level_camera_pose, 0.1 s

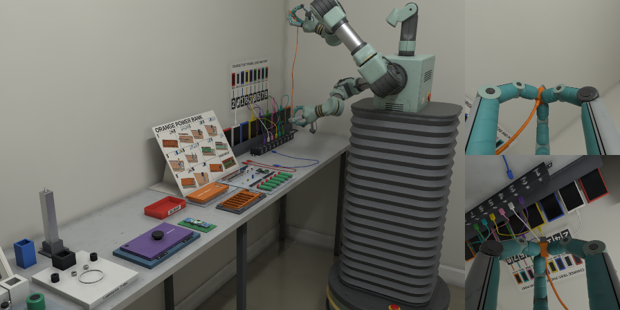R 290 484 2196, -77 36 52, -55 -78 -28, 10, tips 0 -12 132, 13 8 133, -11 2 131. L 272 -20 2189, -76 -41 51, 32 -91 -26, 9, tips 0 6 131, 14 -8 132, -14 -8 132. Base. Camera 679, 0 29 96, 100 0 0
R572621799423536552445422472010t500500500i500500500m500500500 L568495797424459551532409474009t500500500i500500500m500500500 B500500500

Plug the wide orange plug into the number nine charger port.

R572621797421534551448419474011t500492501i503501498m495506500 L570494799424458549536409477000t500486487i475511478m524511479
